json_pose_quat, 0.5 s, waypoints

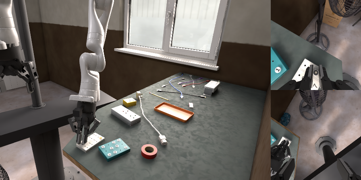R 439 -142 257, 0 3 -100, -67 -74 -2, 85. L 535 25 42, 34 -37 -87, -74 -67 0, 12. Camera 1086 -208 485, -68 63 -37, 66 75 5
{"right": {"position": [0.439, -0.142, 0.257], "rotation": [0.014, -0.932, 0.362, 0.006], "gripper": 0.085}, "left": {"position": [0.535, 0.025, 0.042], "rotation": [0.105, 0.884, -0.390, 0.237], "gripper": 0.012}}

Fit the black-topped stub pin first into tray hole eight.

{"left": {"position": [0.535, 0.025, 0.040], "gripper": 0.018}}
